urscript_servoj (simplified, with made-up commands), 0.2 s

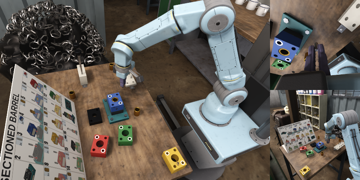R joints 13 27 -14 101 -9 61 -1, 514 -198 99, 1 -1 -100, -72 -69 0, 6. Torso joints 398. Base. Camera 702 363 667, -29 -64 -72, -93 35 7
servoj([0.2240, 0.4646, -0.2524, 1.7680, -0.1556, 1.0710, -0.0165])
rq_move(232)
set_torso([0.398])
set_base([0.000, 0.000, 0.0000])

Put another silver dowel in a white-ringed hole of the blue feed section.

servoj([0.1088, 0.4563, -0.2436, 1.7298, -0.1820, 1.1281, 0.0968])
rq_move(255)
set_base([0.000, 0.000, -0.0001])
